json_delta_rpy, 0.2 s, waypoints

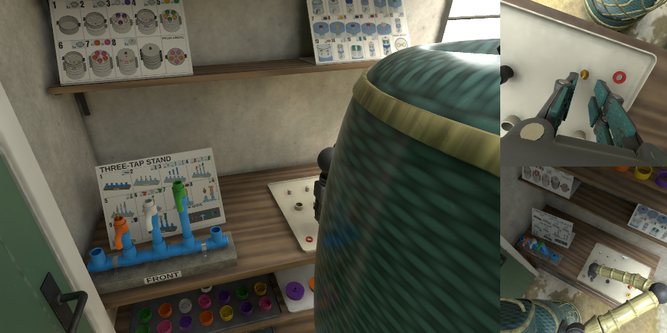R 529 -216 69, 0 0 -100, 18 98 0, 29. Base. Camera -90 328 722, 81 -34 -48, -41 -91 -4

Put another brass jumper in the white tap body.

{"arm": {"position": {"x": -0.2, "y": -1.4, "z": -9.3}}}
